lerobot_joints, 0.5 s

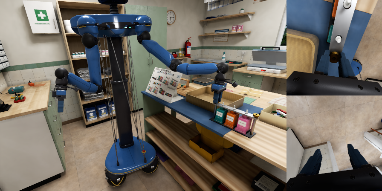R joints 46 -3 134 0 -112 34, 326 -471 181, 22 -23 -95, 96 20 18, 69. L joints 30 49 48 0 -97 162, 613 525 144, 0 0 -100, 22 -98 0, 26. Torso joints 796. Base. Camera 1264 -247 555, -88 32 -36, 36 93 -5
{"right_j1.pos": 46.0, "right_j2.pos": -3.0, "right_j3.pos": 133.6, "right_j4.pos": -0.1, "right_j5.pos": -111.8, "right_j6.pos": 33.7, "right_grip.pos": 73, "left_j1.pos": 30.1, "left_j2.pos": 48.8, "left_j3.pos": 47.9, "left_j4.pos": 0.0, "left_j5.pos": -96.9, "left_j6.pos": 162.3, "left_grip.pos": 28, "t1.pos": 795.9, "forward.pos": 0.0, "left.pos": 0.0, "turn_left.pos": 0.0}

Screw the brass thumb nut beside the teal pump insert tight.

{"right_j1.pos": 45.9, "right_j2.pos": -3.1, "right_j3.pos": 133.7, "right_j4.pos": -0.2, "right_j5.pos": -111.9, "right_j6.pos": 33.8, "right_grip.pos": 73, "left_j1.pos": 30.3, "left_j2.pos": 48.5, "left_j3.pos": 48.2, "left_j4.pos": 0.3, "left_j5.pos": -96.7, "left_j6.pos": 103.7, "left_grip.pos": 22, "t1.pos": 795.8, "forward.pos": -0.1, "left.pos": -0.1, "turn_left.pos": 0.0}
